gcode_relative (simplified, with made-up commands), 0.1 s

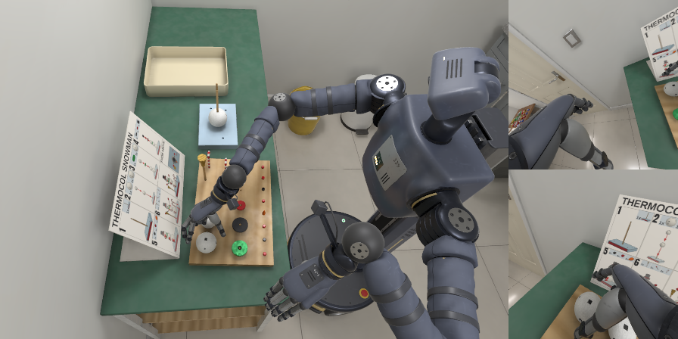R 658 84 105, -3 48 -88, 100 7 0, 96, tips 15 -9 124, 23 102 126, 6 103 125, -10 40 66, -22 39 60. L 462 316 349, 0 0 -100, -92 -38 0, 96, tips 15 12 123, 21 -106 124, 4 -106 125, -13 -107 122, -28 -104 102. Base. Camera 619 469 1090, -12 -53 -84, -99 11 7

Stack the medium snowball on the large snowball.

T1 G91 G1 X-0.3 Y0.0 Z-1.4 A0.2 B-0.1 C1.4 S95.9
